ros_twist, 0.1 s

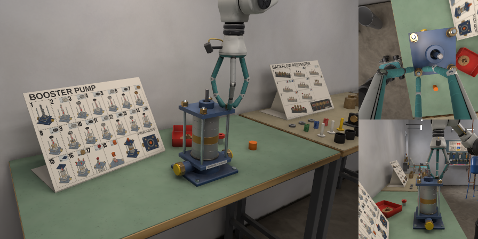R 435 165 229, -1 0 -100, 74 -67 -1, 27, tips 0 -20 199, 17 10 199, -17 10 199. Camera -149 811 458, 75 -58 -31, -61 -79 1

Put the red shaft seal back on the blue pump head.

twist: {linear: {x: 0.001, y: -0.001, z: 0.083}, angular: {x: 0.00, y: 0.00, z: 0.00}}
gripper: {position: 0.033}
thumb: {thumb_x: 0.000, thumb_y: -0.037, thumb_z: 0.000}
index: {index_x: 0.043, index_y: 0.032, index_z: 0.001}
middle: {middle_x: -0.046, middle_y: 0.021, middle_z: 0.010}
